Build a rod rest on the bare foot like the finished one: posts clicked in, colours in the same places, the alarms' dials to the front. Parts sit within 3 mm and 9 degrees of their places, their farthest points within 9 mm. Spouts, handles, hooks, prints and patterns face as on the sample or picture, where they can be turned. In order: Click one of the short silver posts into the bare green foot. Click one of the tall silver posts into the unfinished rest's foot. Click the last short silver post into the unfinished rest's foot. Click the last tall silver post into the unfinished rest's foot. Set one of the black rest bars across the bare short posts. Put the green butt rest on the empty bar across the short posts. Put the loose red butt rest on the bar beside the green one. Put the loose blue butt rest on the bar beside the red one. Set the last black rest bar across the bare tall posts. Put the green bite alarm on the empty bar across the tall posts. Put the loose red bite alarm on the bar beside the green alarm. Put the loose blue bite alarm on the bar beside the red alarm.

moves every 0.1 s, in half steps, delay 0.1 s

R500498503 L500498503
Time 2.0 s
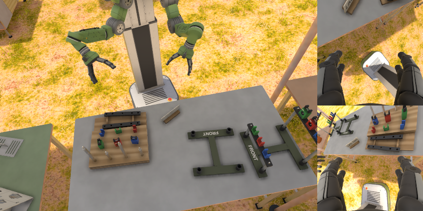C554 R399726475554568451416544468126t518426647i518574647m482574647r482426647e411705562 L511743496461590482413470538126t518574647i518426647m482426647r482574647e510719573

R487494500497500500500t500506500i500494500m500494500r500506500 L500502503500494500500
R467488498494502501500t500512500i500489500m500489500r500511500 L500502503500488500500
R457486498493502502500i500489500m500489500r500511500
R473492500t500509499i500489499m500489499r500511499
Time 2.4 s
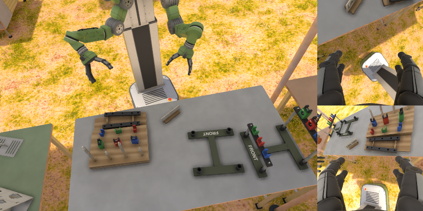C554 R394724474554567449416543467115t518435647i518566647m482566647r482434647e410705561 L511744496462590480411470534126t518574647i518426647m482426647r482574647e510721573

Rt500506500i500489500m500489500r500511500
Rt500505500i500489500m500489500r500511500 L500498503
Rt500506500i500488500m500488500r500512500
Rt500507500i500489500m500489500r500511500
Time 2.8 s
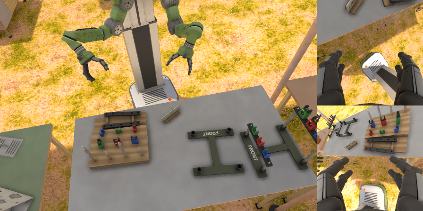C554 R392724474553567449415542467094t518443647i518553647m482553647r482447647e409705560 L511744496462590480411470533126t518574647i518426647m482426647r482574647e510722573

R500498503t500508500i500489500m500489500r500511500
R500498503t500508500i500488500m500488500r500512500 L500498503
Rt500508500i500488500m500488500r500512500
R500498503t500509500i500488500m500488500r500512500
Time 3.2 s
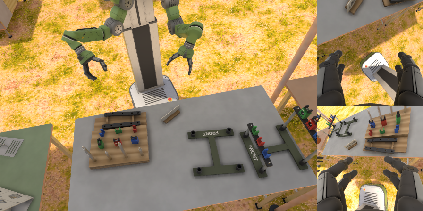C554 R392724474553567449415542467071t518452647i518539647m482539647r482461647e409705560 L511744497462590480411469533126t518574647i518426647m482426647r482574647e510722573

Rt500509500i500495500m500495500r500505500
Rt500510500i500495500m500495500r500505500
Rt500512500i500496500m500496500r500504500
Rt500502500i500495499m500495499r500505499
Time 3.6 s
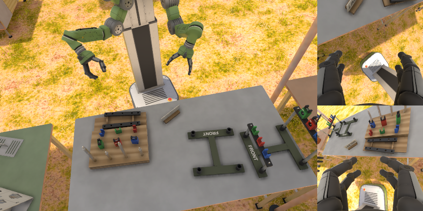C554 R392724474553567449415542467052t518464647i518531647m482531647r482469647e409705560 L511744497462590480411470533126t518574647i518426647m482426647r482574647e510722573

Rt500508498i500485496m500485496r500515496
R498498503t500503500i500499500m500499500r500501500 L500498503
R482492501497500500500t500506499i500495499m500495499r500505499 L502490507498502493500
R461486498493502502500t500501501i500507502m500507502r500493502 L507478510495506484500
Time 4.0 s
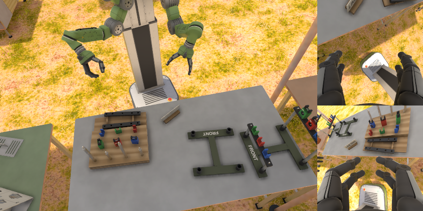C554 R392724474553567449415542467036t518471646i518523645m482523645r482477645e409705560 L511743497462590480411470534126t518574647i518426647m482426647r482574647e510722573

R434478495486504505500 L509464514491512476500
R415474494481504506500 L510456517490516470500
R405470494477506508500 L510452520490516467500
R403470493474508511500 L511452518491518466500
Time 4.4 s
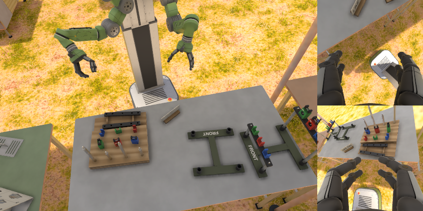C554 R377719473550563440413535465040t518472647i518528647m482528647r482472647e404704556 L514736499478595477410489543126t518574647i518426647m482426647r482574647e508718576

R403470493472510511500 L513452520491518466500
R405470494472512511500e460512487 L514454518490516467500
R405468494469514512500e460514490 L516454519490516467500
R406468492469514512500e460512493 L513454520491518466500
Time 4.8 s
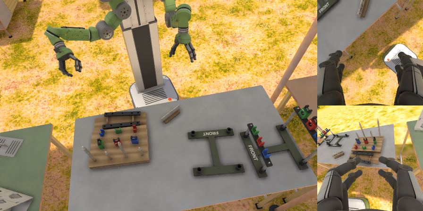C554 R356712470541553425409521465041t518472647i518528647m482528647r482472647e395705552 L517726503498596471417515554126t518574647i518426647m482426647r482574647e506713580

R403470493470514513500 L513454520489518464500
R403472493473514512500 L514454521488516466500
R406470492476514509500 L514454521490516467500
R412470491478514509500 L516456519490516467500e494492531
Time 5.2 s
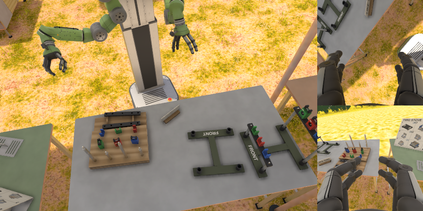C554 R335706468530539413405507471041t518472647i518528647m482528647r482472647e386706550 L521716506517591462431539561126t518574647i518426647m482426647r482574647e504711586

R428476493484510508500 L516456519490516467500
R446482495491508506500 L516456519491516466500
R471488498 L516454519491516466500
R492494501497502500500 L516456519490516467500
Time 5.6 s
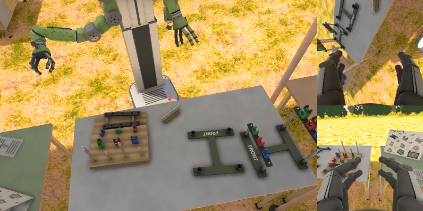C554 R320701466523531408403500476041t518472647i518528647m482528647r482472647e376704548 L524706510533581452451558565126t518574647i518426647m482426647r482574647e503711592

R502498501 L516458519490516467500
L517458518490516467500
L515464516490514473500
L510474513493510480500
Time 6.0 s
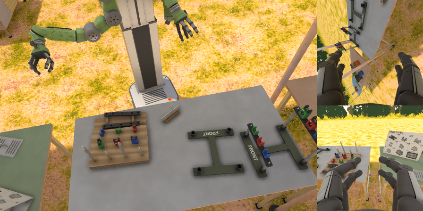C554 R320701466523530407403500476041t518472647i518528647m482528647r482472647e376704548 L527697513545568442474572564126t518574647i518426647m482426647r482574647e504712599

L507484508497504488500
hold
hold
L502502501
